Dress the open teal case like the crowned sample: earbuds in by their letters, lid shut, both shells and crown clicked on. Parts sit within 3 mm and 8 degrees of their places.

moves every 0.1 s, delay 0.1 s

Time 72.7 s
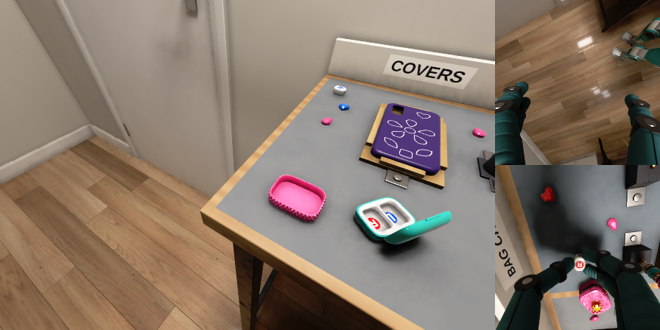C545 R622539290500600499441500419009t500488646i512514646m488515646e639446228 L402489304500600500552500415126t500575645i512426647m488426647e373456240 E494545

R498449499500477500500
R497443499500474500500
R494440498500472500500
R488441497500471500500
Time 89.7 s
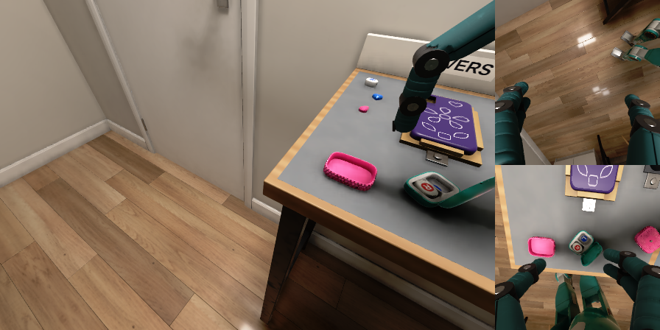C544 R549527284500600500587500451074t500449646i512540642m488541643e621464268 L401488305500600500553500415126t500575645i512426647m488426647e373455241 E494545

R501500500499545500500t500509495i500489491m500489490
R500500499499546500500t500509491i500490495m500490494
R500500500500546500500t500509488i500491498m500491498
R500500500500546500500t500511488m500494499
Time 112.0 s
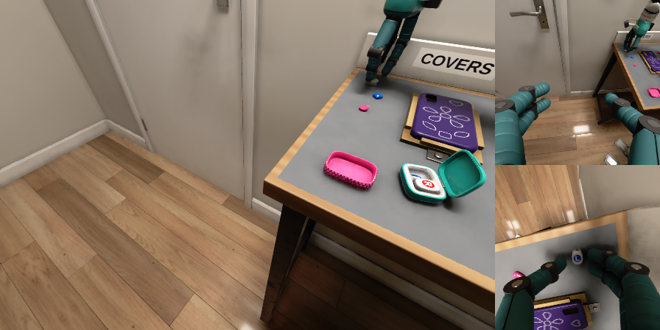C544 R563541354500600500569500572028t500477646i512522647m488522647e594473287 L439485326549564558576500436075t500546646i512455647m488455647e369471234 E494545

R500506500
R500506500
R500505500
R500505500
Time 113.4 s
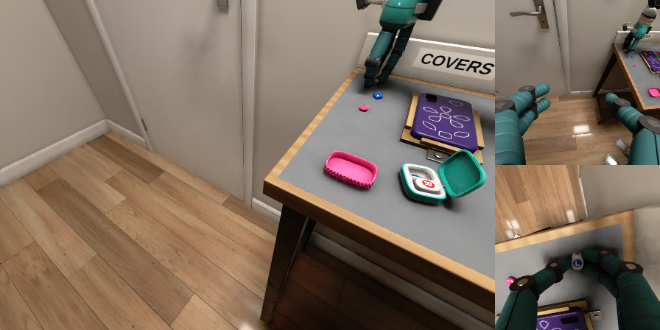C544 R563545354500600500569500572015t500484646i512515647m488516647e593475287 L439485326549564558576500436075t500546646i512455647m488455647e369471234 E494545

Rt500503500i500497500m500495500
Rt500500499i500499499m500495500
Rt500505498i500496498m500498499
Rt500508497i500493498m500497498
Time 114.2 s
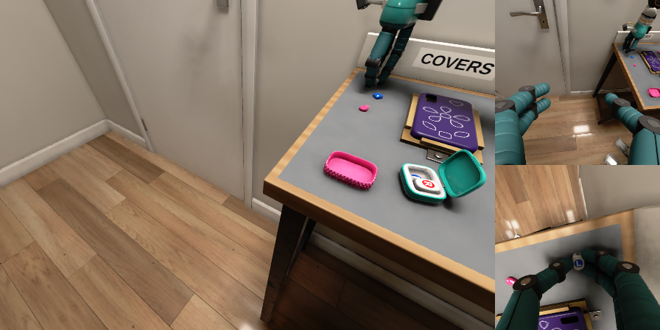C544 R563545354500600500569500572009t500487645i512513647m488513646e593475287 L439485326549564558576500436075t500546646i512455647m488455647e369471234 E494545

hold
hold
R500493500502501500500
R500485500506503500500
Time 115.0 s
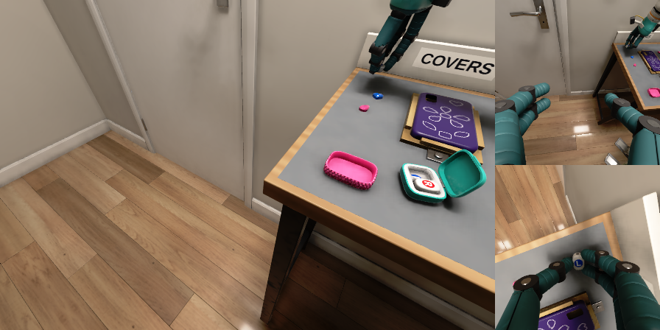C544 R564537354500598521579487560009t500487646i512513647m488513647e603471282 L439485326550564558576500436075t500546646i512455647m488455647e369471234 E494545

R500478497527519508500
R499477497527519511500
R500475496527519513500
R500474497526519516500
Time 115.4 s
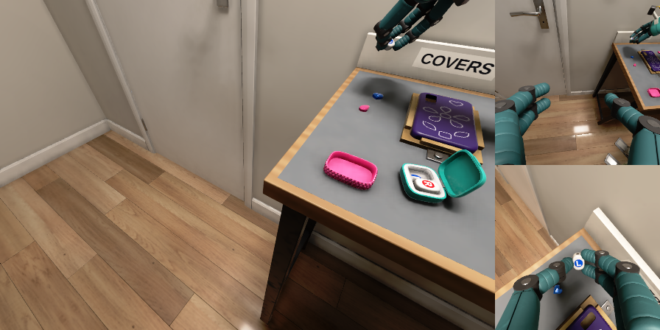C544 R563527353500582558594480529009t500487646i512513647m488513646e617469272 L439485326550564558576500436075t500546646i512455647m488455647e369471234 E494545

R500471498523519520500
R500469498519519522500
R501466499513519524500
R500467500508518524500
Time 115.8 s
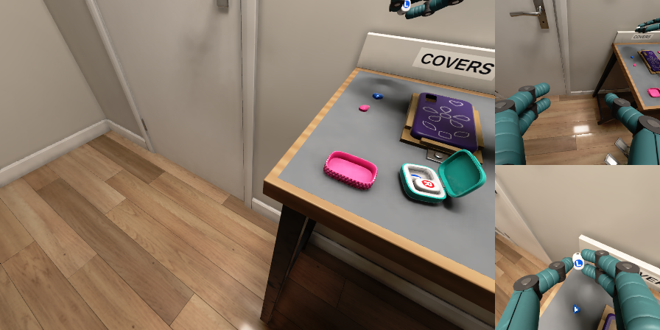C544 R563513353499559581600505498009t500487646i512513647m488513646e624472264 L439485326550564558576500436075t500546646i512455647m488455647e369471234 E494545

R500471500504515521500
R500476499501512518500
R500482500500509514500
R500487500500506509500
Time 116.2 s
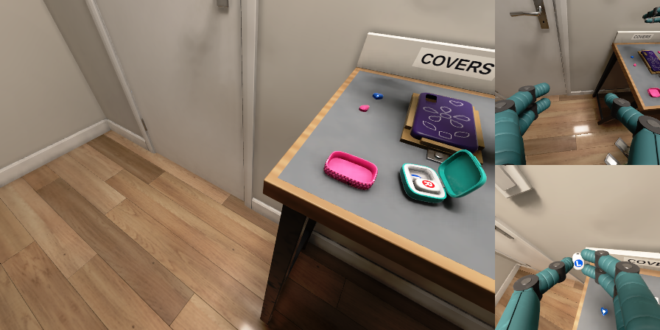C544 R563501353500555584591534478009t500487646i512513647m488513647e625472263 L439485326549564558576500436075t500546646i512455647m488455647e369471234 E494545

R500493500500503505500
hold
hold
B500499499
B496495492
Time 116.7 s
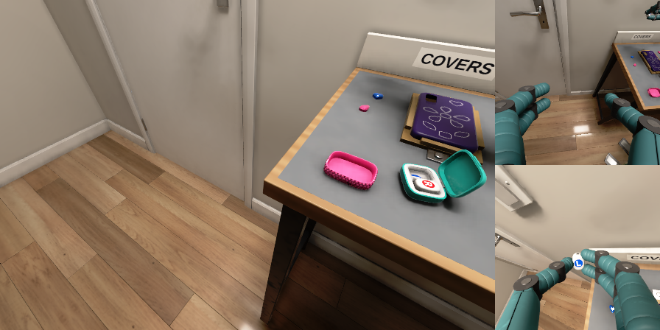C544 R563498353499555584588540474009t500487646i512513647m488513646e625471263 L439485326549564558576500436075t500546646i512455647m488455647e369471234 E494545

B489488479
B482480466
B477474458
B477474458
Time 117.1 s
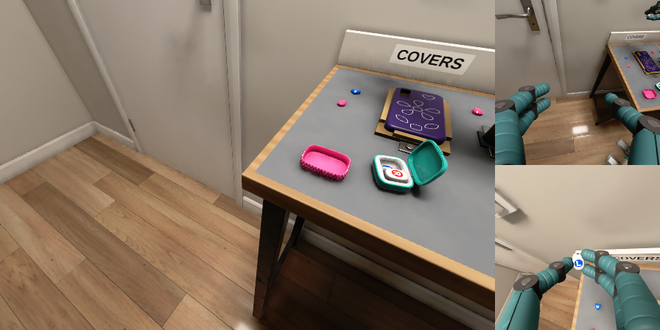C545 R567503355501555584588540473009t500487646i512513647m488513647e628476263 L442490330551564557575499434075t500546646i512455647m488455647e371475239 E494545

B480477463
B486484473
B494493487
hold
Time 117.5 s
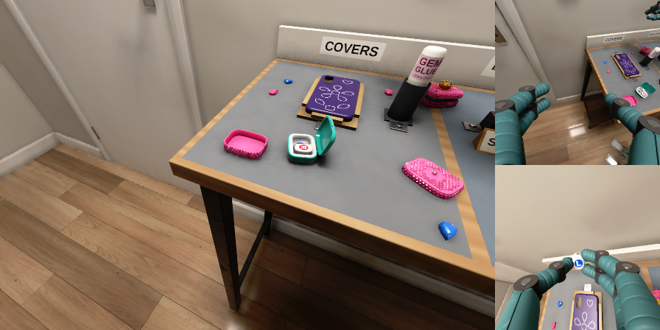C545 R567499352500554584588540474009t500487646i512513647m488513647e627472261 L442486326550565558576500435075t500546646i512455647m488455647e370471235 E494545

R497501502500501499500
hold
hold
hold
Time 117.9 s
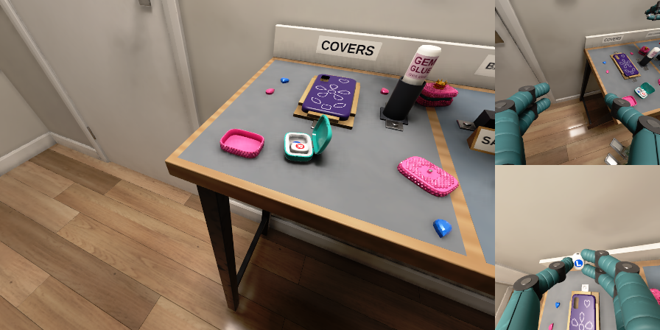C545 R565499353501555584588540474009t500487646i512513647m488513647e626472262 L440486326550564558576499435075t500546646i512455647m488455647e370471234 E494545

hold
hold
hold
hold
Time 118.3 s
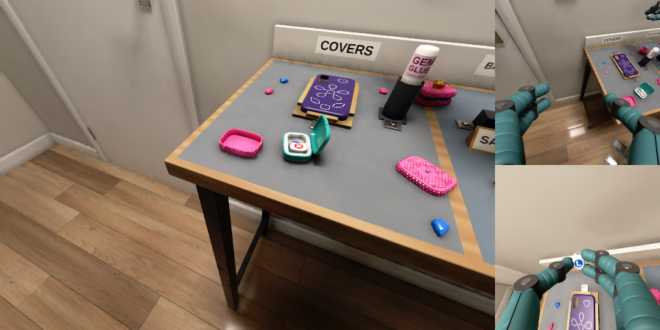C545 R565499353501554584588540474009t500487646i512513647m488513647e626472263 L440486326550564558576500435075t500546646i512455647m488455647e370471234 E494545

R492503494499502505500
R483507487497505510500
R474508484496507516500
R467508485496508522500
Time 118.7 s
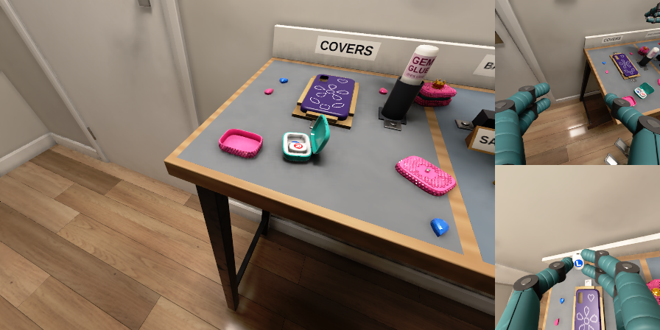C545 R561501350499556583584546470009t500487646i512513647m488513647e625474264 L440486326550564558576500435075t500546646i512455647m488455647e370471234 E494545

R458508484494509527500
R451508483491511529500
R448508478486512528500
R449509471480513525500
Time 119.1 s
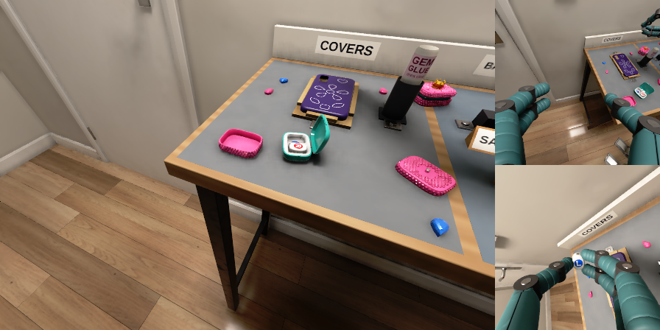C545 R544504343489561578556569454009t500487646i512513647m488513647e617484269 L441486326550564558576500435075t500546646i512455647m488455647e370471234 E494545

R455511462475514520500
R461514456472515515500e462512520
R467518454471516510500e467500519
R472522454469517505500e475486519
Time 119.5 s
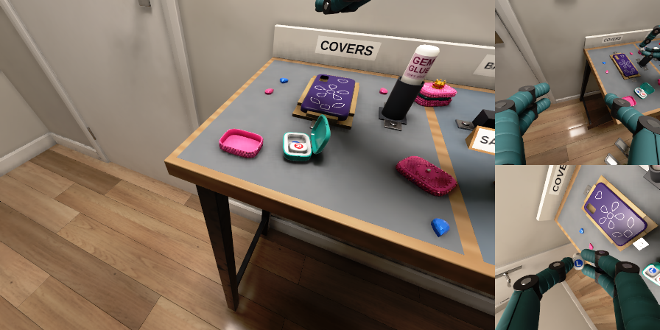C545 R524509327481580557522560423009t500487646i512513647m488513647e601493278 L441486326550564558576500435075t500546646i512455647m488455647e370471234 E494545

R480527461470517500500e480479517
R487530469472517497500m500493497e483480514
R493530480477515495500e486484511
R496526489482512495500e488486509
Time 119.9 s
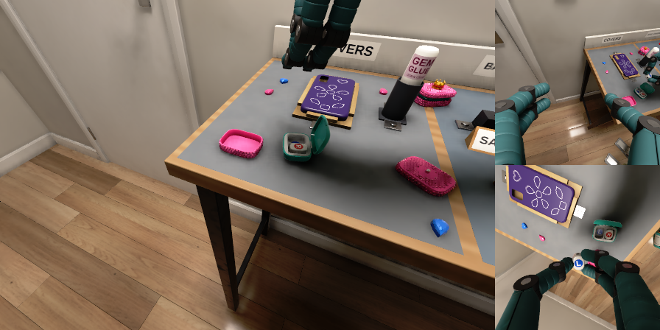C545 R516521309490597523498522403009t500487646i512513647m488513646e591486285 L441486326550564558576500435075t500546646i512455647m488455647e370471234 E494545

R498520496486509495500e490488507
R499515499490507496500e490495505
R500508500495504498500e494500502
R500503500
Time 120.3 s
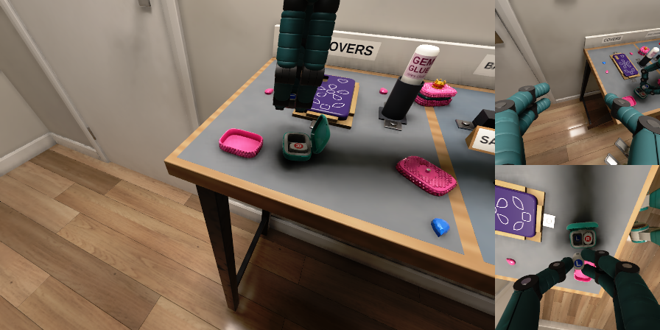C545 R514530306499600502485502401009t500487646i512513647m488512646e586481289 L440486326550564558576500435075t500546646i512455647m488455647e370471234 E494545

R500500500500500500500
hold
R501501500
R505502501
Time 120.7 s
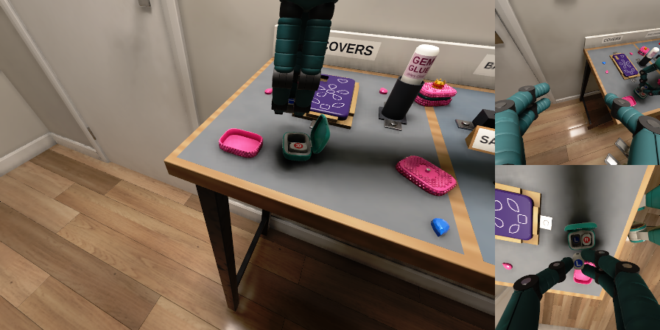C545 R514531306500600500483500401009t500487646i512513647m488512646e586482289 L441486326550564558576500435075t500546646i512455647m488455647e370471234 E494545

R509504501500499500500
R509510500
R507515500500499500500
R504517500
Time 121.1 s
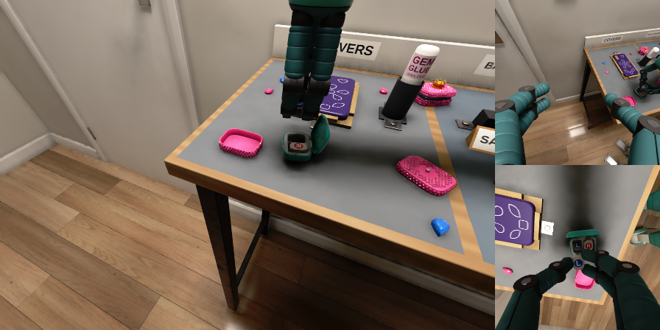C545 R517533306500600500484500401009t500487646i512513647m488512646e589483288 L441486326550564558576500435075t500546646i512455647m488455647e370471234 E494545

R502516501500499500500
R500512501
R499509500
hold
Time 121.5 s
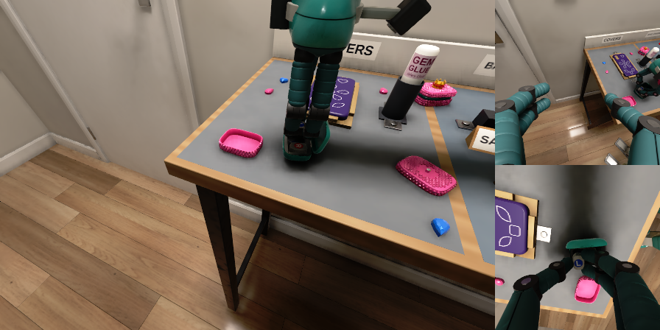C545 R518540306500600500485500401009t500487646i512513647m488512646e590486286 L441486326550564558576500435075t500546646i512455647m488455647e370471234 E494545

hold
hold
R501500500
hold
R500502500
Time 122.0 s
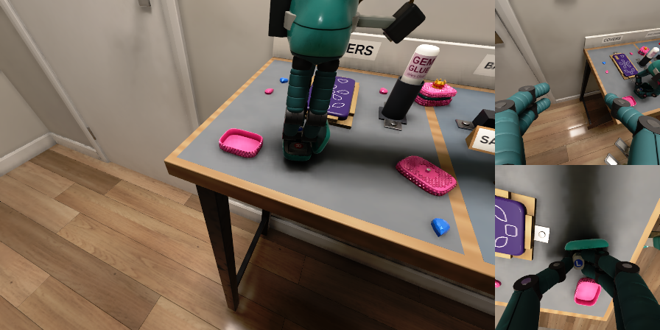C545 R518541306500600500485500401009t500487646i512513647m488512646e590486286 L441486326550564558576500435075t500546646i512455647m488455647e370471234 E494545

R500503500
R500503500
R500503500
hold
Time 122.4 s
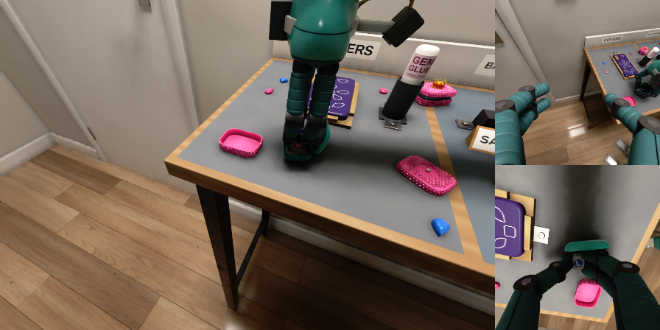C545 R518541306500600500485500401009t500487646i512513647m488512646e590487286 L441486326550564558576500435075t500546646i512455647m488455647e370471234 E494545

hold
R500501500
R500500499t500507497i500495498m500496498
Rt500502499i500498499m500498499
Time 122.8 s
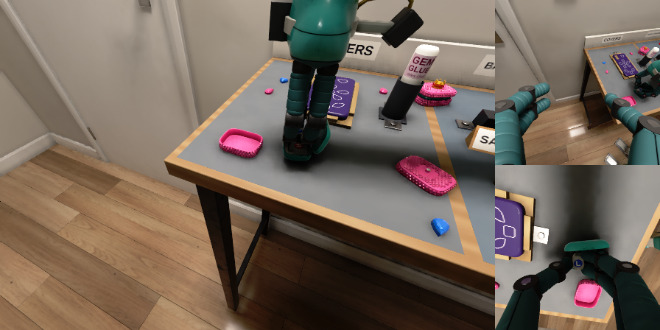C545 R518542306500600500485500401009t500486646i512512646m488512646e590487286 L441486326550564558576500435075t500546646i512455647m488455647e370471234 E494545

Rt500499500i500501500m500501500
R500500500t500498500i500502500m500502500
Rt500497500i500503500m500504500
Rt500497500i500504500m500504500
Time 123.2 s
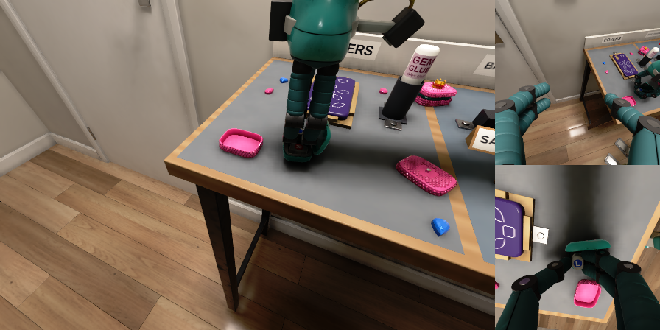C545 R518542305500600500485500401013t500484646i512514646m488514646e590487286 L441486326550564558576500435075t500546646i512455647m488455647e370471234 E494545

Rm500502500
Ri500503500
hold
Ri500501500
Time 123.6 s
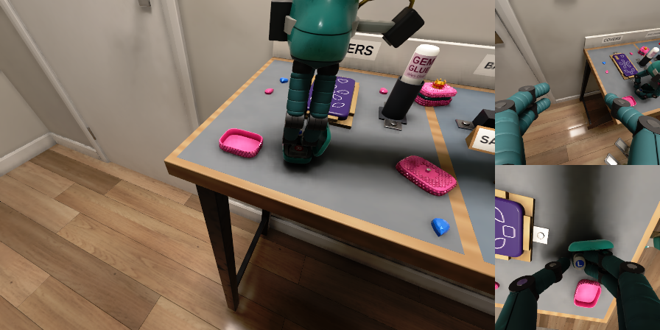C545 R518542305500600500485500401018t500481646i512517646m488517646e590487286 L441486326550564558576500435075t500546646i512455647m488455647e370471234 E494545

hold
hold
R500499499t500504499
R499498499t500507497i500497499m500497499
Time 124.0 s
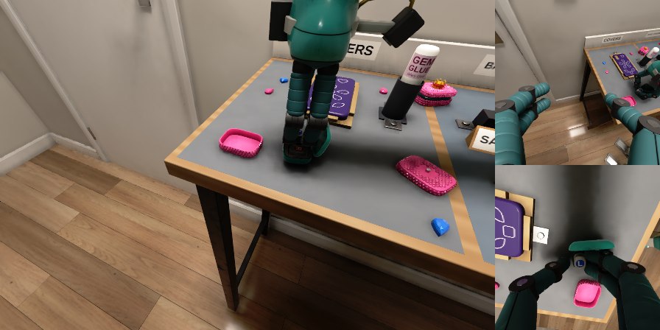C545 R518542305500600500485500401018t500481646i512517646m488517646e590487286 L441486326550564558576500435075t500546646i512455647m488455647e370471234 E494545

R499498499t500510496i500495498m500495498
Rt500508497i500494498m500495498
Rt500497501i500502501m500502501
Rt500498501i500501501m500501501
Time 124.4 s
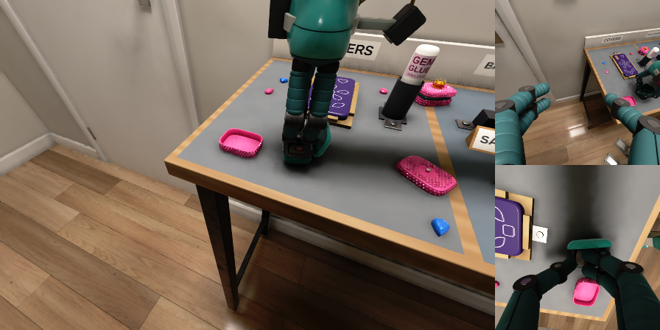C545 R518541305500600500485500401004t500491643i512513645m488512644e590486286 L441486326550564558576500435075t500546646i512455647m488455647e370471234 E494545

Rt500500503i500499502m500499502
Rt500501502
Rt500502501i500496501m500497501
Rt500505500i500495500m500495500
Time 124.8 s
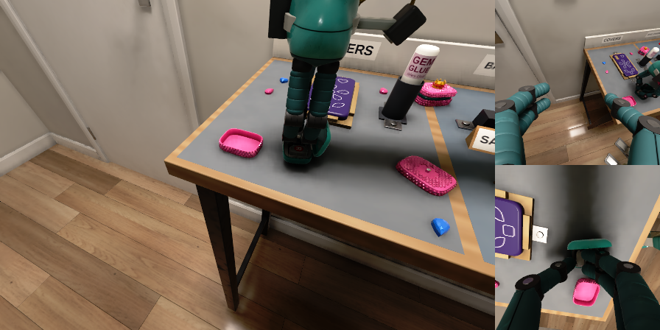C545 R518541305500600500485500401006t500489646i512513647m488513647e590486286 L441486326550564558576500435075t500546646i512455647m488455647e370471234 E494545

Rt500505500i500500499m500495500
Rt500504500i500501500m500495500
Rt500501500i500499500m500499500
Rt500503498i500495499m500497498
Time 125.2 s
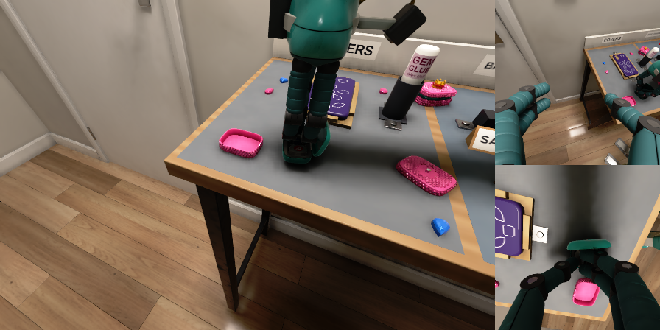C545 R518541305500600500485500401000t500494646i512511646m488509647e590486286 L441486326550564558576500435075t500546646i512455647m488455647e370471234 E494545

Rt500504497i500494498
Rm500497498
hold
Rt500502499
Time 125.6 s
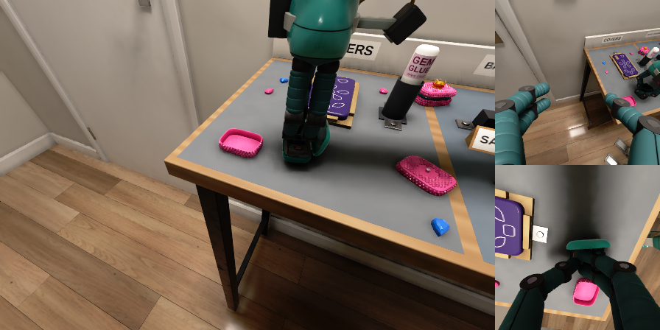C545 R518541305500600500485500401000t500496644i512508646m488508646e590486286 L441486326550564558576500435075t500546646i512455647m488455647e370471234 E494545

hold
hold
R500499500t500501500i500498500
R500497500t500497501i500501500m500501500
R500493500t500485502i500511501m500511501
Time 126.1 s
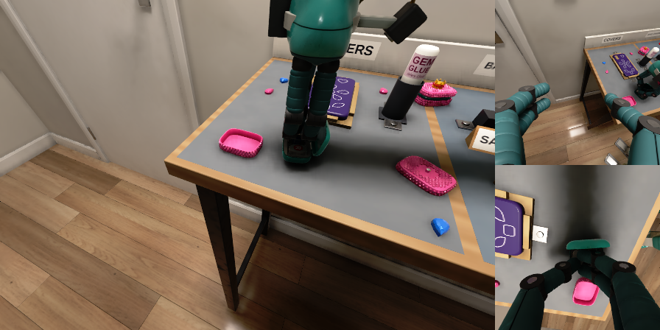C545 R518540305500600500485500401000t500496644i512507646m488507645e590486286 L441486326550564558576500435075t500546646i512455647m488455647e370471234 E494545

R500489500t500491501i500505501m500505501
R500485500t500487501i500511501m500511501
R500483499t500484500i500516500m500516500
R500482500t500484500i500516500m500516500
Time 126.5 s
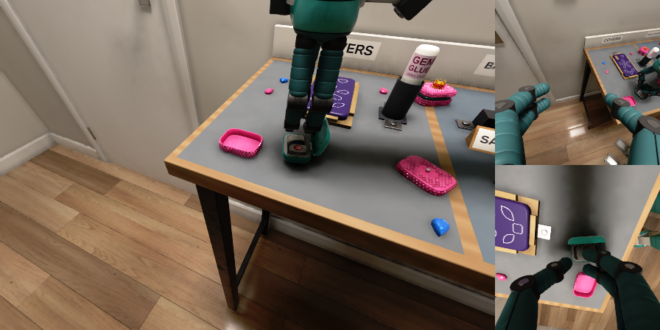C545 R518535305500600500485500401018t500482646i512517647m488517647e590484287 L441486326550564558576500435075t500546646i512455647m488455647e370471234 E494545

R499484500
R499488500
R500492500
hold
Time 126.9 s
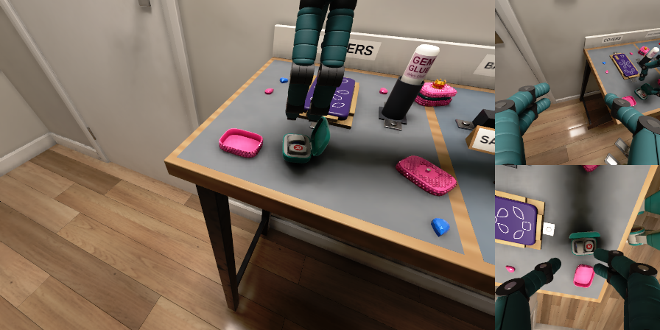C545 R518529305500600500485500401044t500468645i512530647m488530647e589481288 L440486326550564558576500435075t500546646i512455647m488455647e370471234 E494545

R500499500
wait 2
R500500500t500498501i500502501m500502501
Rt500487504i500513503m500513503
Rt500473504i500525503m500525503
Rt500467501i500537500m500535500
